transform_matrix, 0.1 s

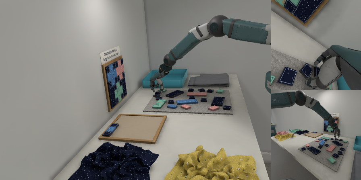R 550 -570 48, -6 -6 -100, 73 -69 0, 28, tips 15 17 124, 15 77 126, 6 43 74. Base. Camera 685 837 518, 0 -95 -30, -99 3 -10
matrix: 0.683 0.728 -0.063 0.550 0.725 -0.686 -0.063 -0.570 -0.089 -0.003 -0.996 0.048; gripper: 0.028; thumb: 0.015 0.017 0.124; index: 0.015 0.077 0.126; middle: 0.006 0.043 0.074
base: 0.000 0.000 0.000

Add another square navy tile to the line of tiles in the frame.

matrix: 0.722 0.691 -0.042 0.552 0.690 -0.723 -0.035 -0.569 -0.054 -0.004 -0.999 0.046; index: 0.015 0.077 0.125
